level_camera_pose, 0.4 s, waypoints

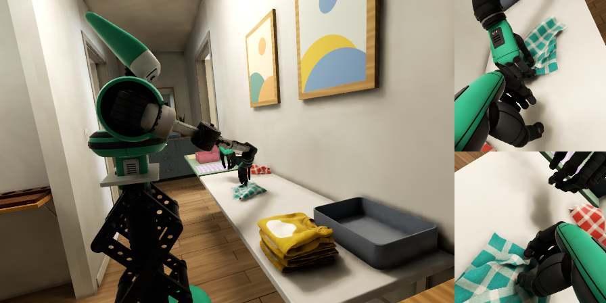R 59 378 1198, 3 100 -5, -28 6 96, 25, tips 15 27 124, 21 67 125, 4 67 125, -12 66 122, -27 68 109. L -30 310 1331, -1 100 0, -62 -1 79, 30, tips 15 -24 124, 21 -69 125, 4 -70 125, -12 -70 121, -28 -71 110. Base. Camera 408, -1 16 99, 100 9 0
R515595549503600495472506596025t500500500i500500500m500500500r500500500l500500500 L492578583499600500438499579030t500500500i500500500m500500500r500500500l500500500 B500500500

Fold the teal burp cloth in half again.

R515594550503600495472506596025
